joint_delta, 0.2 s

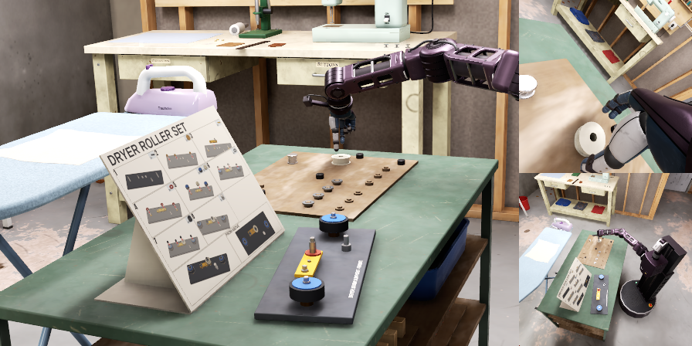R joints 112 81 -132 54 67 -74 94, 318 -713 63, 0 0 -100, -40 -92 0, 67, tips 13 0 105, 20 79 105, 5 79 105, -8 34 55, -18 33 50. Torso joints 535. Base. Camera 984 1396 609, -20 -94 -27, -97 22 -5

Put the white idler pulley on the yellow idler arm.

R465496496480524525510501t500500500i500500500m500501500r500501500l501500500 B500500500
